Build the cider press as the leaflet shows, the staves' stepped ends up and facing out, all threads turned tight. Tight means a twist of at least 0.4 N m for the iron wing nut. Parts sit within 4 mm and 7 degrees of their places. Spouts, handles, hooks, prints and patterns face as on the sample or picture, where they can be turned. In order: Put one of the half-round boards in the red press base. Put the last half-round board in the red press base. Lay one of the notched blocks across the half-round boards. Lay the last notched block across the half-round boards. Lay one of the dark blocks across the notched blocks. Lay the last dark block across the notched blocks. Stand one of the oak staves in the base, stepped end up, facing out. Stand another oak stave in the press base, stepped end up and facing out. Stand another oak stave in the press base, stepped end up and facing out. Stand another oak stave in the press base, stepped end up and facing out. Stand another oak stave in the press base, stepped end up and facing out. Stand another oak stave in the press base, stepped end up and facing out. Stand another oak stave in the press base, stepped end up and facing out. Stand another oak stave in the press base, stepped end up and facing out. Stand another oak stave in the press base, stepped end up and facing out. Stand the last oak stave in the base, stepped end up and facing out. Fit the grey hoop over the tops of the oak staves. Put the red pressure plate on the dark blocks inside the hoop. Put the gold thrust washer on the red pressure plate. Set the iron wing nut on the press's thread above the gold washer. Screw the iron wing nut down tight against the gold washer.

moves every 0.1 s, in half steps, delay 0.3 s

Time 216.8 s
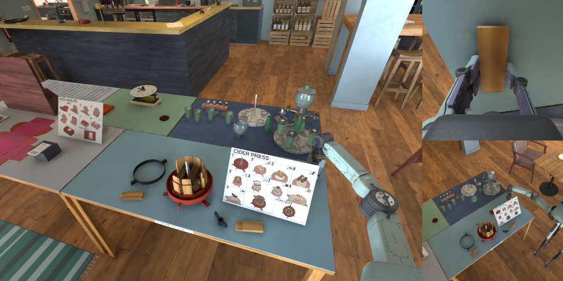C538 R631735466500600500414500551042e648682377

hold
hold
R498500499
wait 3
R502476497504498500500e517500494
R505450491509496501500e538486483
R513438475516492500500e578480463
R519436457523488500500e606486444
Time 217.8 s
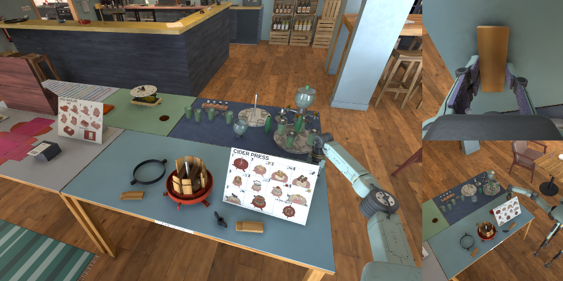C538 R631734465500600501414499551042e650682377

R527434444527486502500
R530436434528484503500
R533432426529482501500
R534434425529482501500
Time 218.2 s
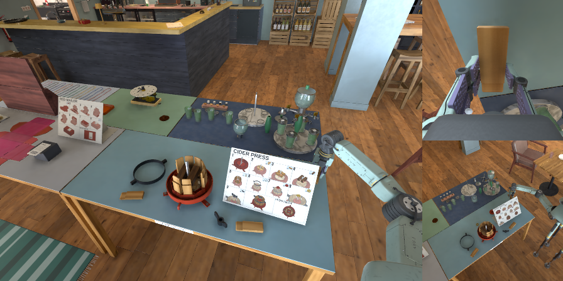C538 R635720457500598517410492543042e670679366

R533436426529484501500
R533440426528484500500
R536438421529484501500
R535440423528484503500
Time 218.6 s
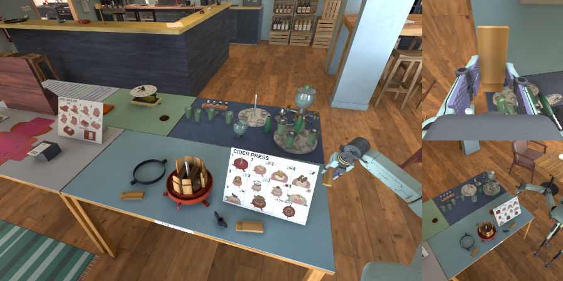C538 R642706441496592540406483528042e691678345

R535440423528484500500
R535440423528484500500e535538402
R535438423529484501500e526550402
R536440424529484501500e517550405
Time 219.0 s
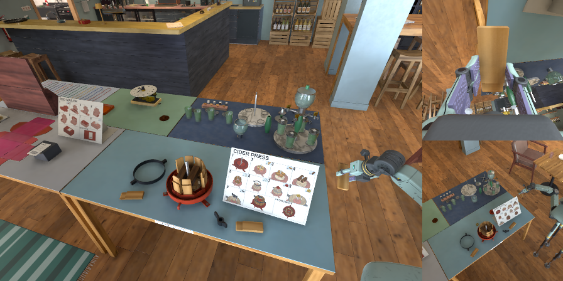C538 R650692424490581558403478513042e703682322

R536438421528484500500e511552408
R536440421528484500500e503554413
R536440424529484501500e495558422
R536440424529482501500
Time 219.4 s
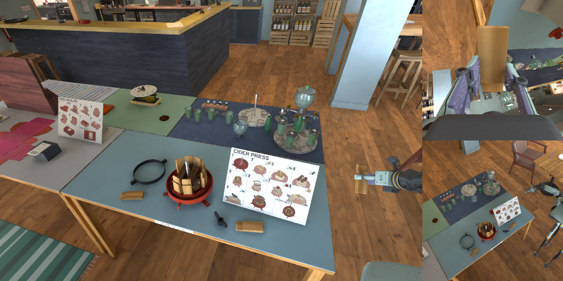C538 R657679407482566573403477497042e707692301

R532446431525484501500
R526454441522488502500
R517470464516492500500
R508488486
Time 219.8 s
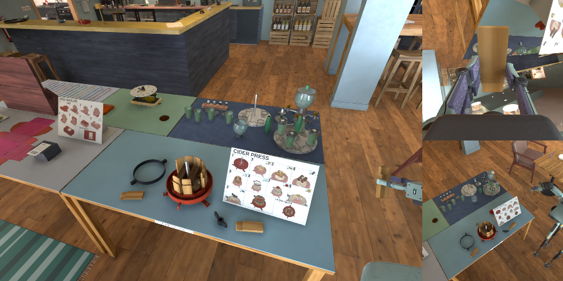C538 R664667391473550582404479481042e706704286

hold
hold
hold
hold
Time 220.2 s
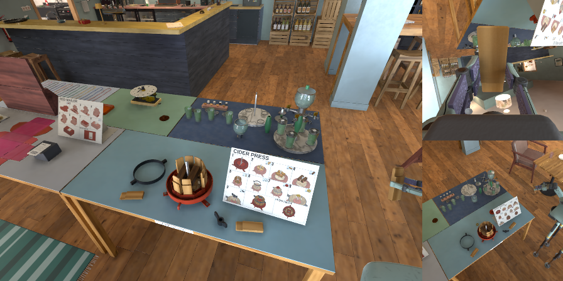C538 R667663386470544585405481476042e705708283

hold
B500502500
B500505500
B500507501
B500510501
B500512501
B499514500
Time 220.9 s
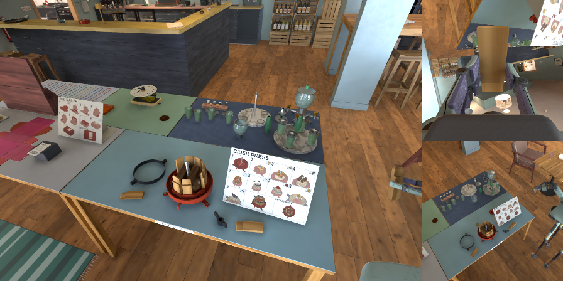C538 R665663386470544585405481476042e703708284

B499516501
B499518501
B500520501
B500522501
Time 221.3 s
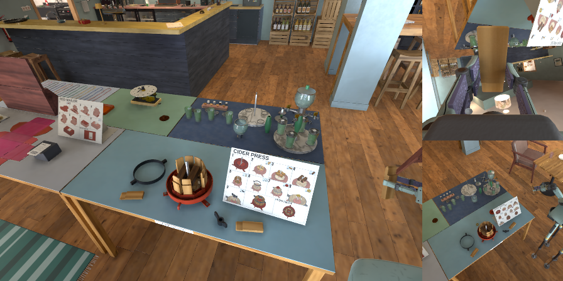C538 R660663388470544584405481476042e697708285

B499523502
B499525502
B499528502
B499530502
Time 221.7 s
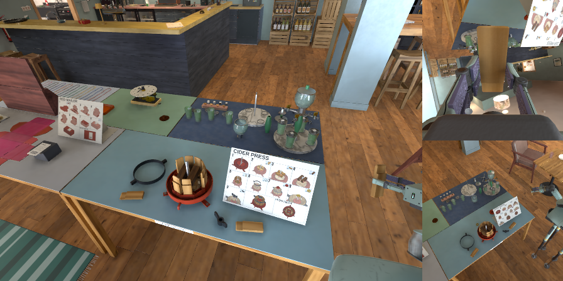C538 R651663391470544584405481476042e688708288

B499531502
B499532502
B499534502
B499536502
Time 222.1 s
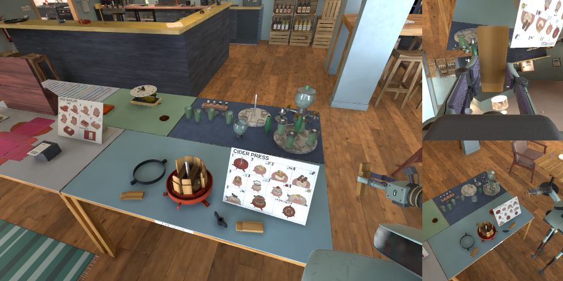C538 R638663394469544584405481475042e675708292

B499537502
B499538502
B498539502
B498540503
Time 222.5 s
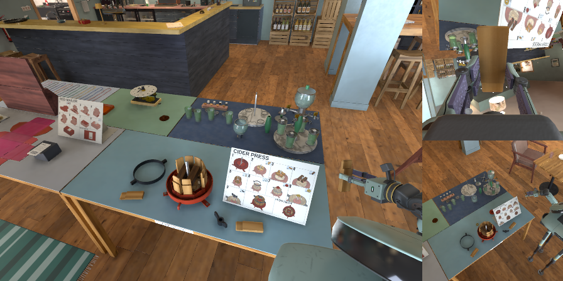C538 R622663398468544584405481475042e660708297

B499541503
B499542503
B499543502
B498544502
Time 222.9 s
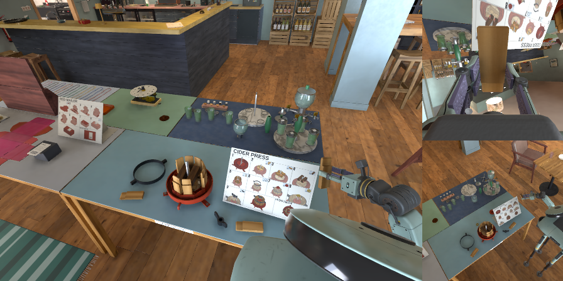C538 R604663403468544584405481474042e642708301

B498544503
B499545503
B499546503
B498546503
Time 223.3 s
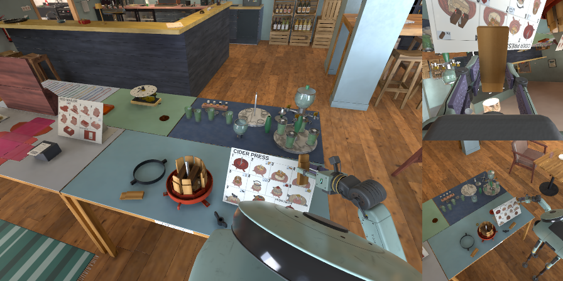C538 R584663407467544583406481473042e623708306

B498546503
B499547503
B499547503
B498546503
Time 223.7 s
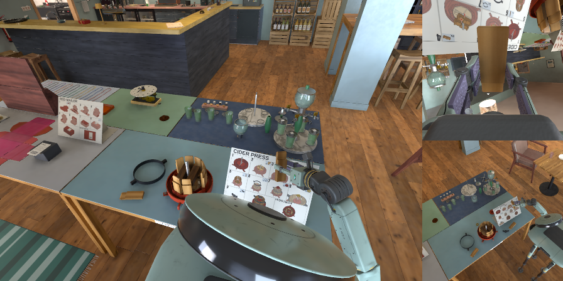C538 R563663412466544583406481472042e603708312

B498546503
B499545502
B499545502
B498545503
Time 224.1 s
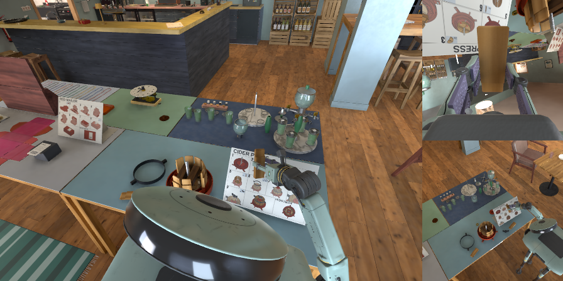C538 R542663417466544583406481471042e583708317

B498544503
B499543503
B499542503
R502500501 B499542502
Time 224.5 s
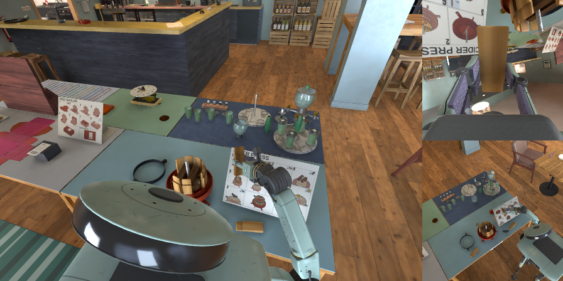C538 R522663422465544583406481471042e563708322

B499540502
B498538502
B498537503
B499536503
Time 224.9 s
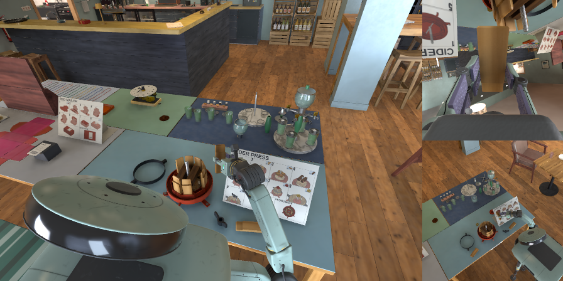C538 R502663426464544582407481470042e545708326

B499534502
B499533502
B499531502
B499530502
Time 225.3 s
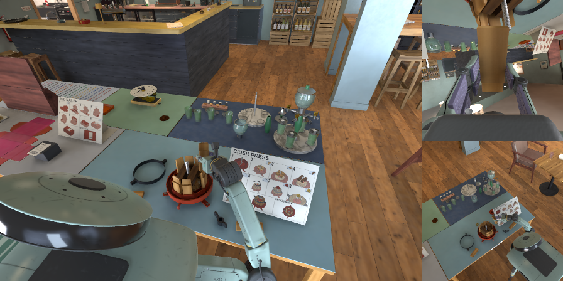C538 R485663429464544582407481469042e529708330

B499529501
B499527501
B499524502
B500523502
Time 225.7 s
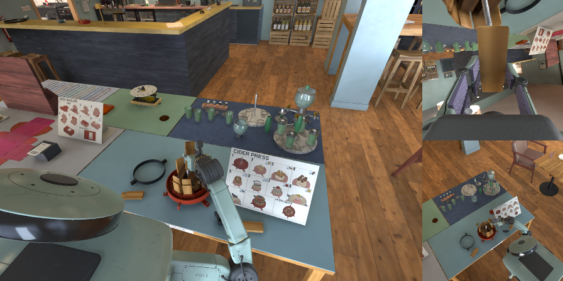C538 R471663432463544582407481469042e516708333

B500521501
B499519501
B499516501
B500514501
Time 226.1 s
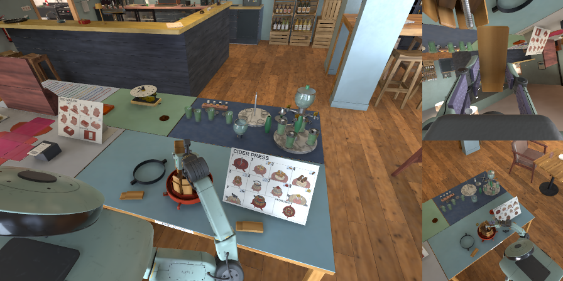C538 R460663434463544582407481468042e506708335

B500513501
B500510501
B499508500
B499505500
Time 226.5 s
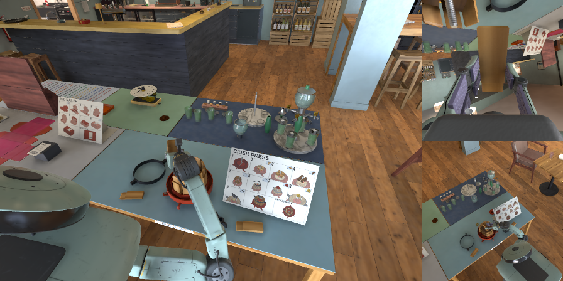C538 R453663436463544582407481468042e499708337

B500503500
hold
hold
hold
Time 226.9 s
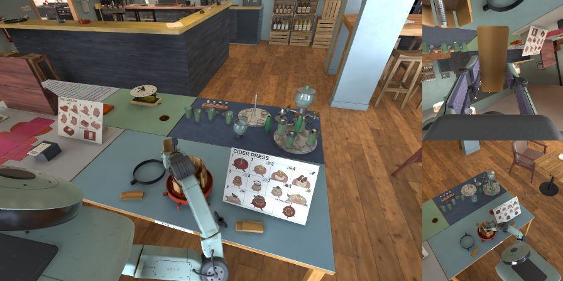C538 R450663436463544582407481468042e497708337

R502502497
R517510483506498501500
R536520463511494502500
R554528446515490502500
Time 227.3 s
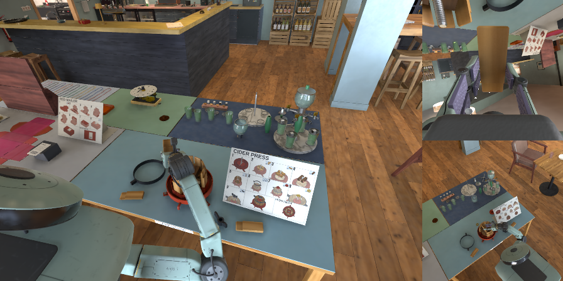C538 R450663436463544582407481468042e497708337

R562534439520490502500
R567540435522490502500
R570544437522488502500
R574550446522488502500
